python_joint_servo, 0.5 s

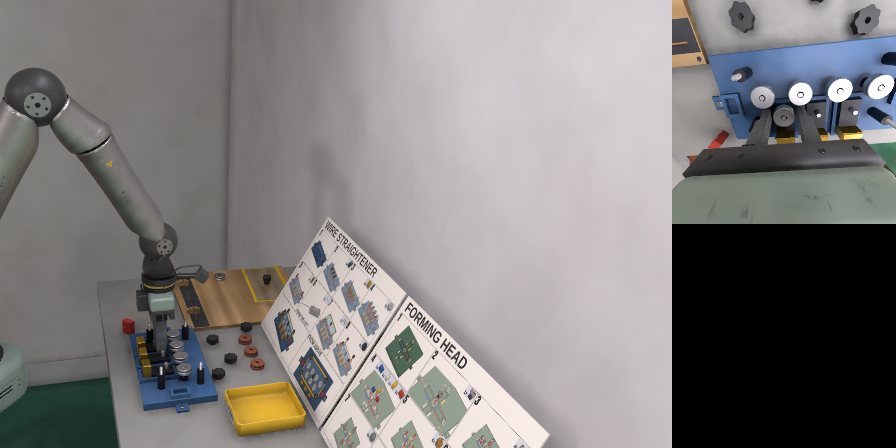R joints 64 22 15 130 -11 30 13, 282 -294 35, 0 0 -100, -80 -59 0, 37. Torso joints 521. Base. Camera -945 -993 807, 91 25 -33, 29 -96 7
arm.servo_j([1.115, 0.377, 0.260, 2.263, -0.185, 0.520, 0.224])
arm.gripper.move(0.037)
torso.move(0.521)
base.move(0.000, 0.000, 0.000)

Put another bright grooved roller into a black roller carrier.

arm.servo_j([1.094, 0.327, 0.278, 2.241, -0.154, 0.590, 0.241])
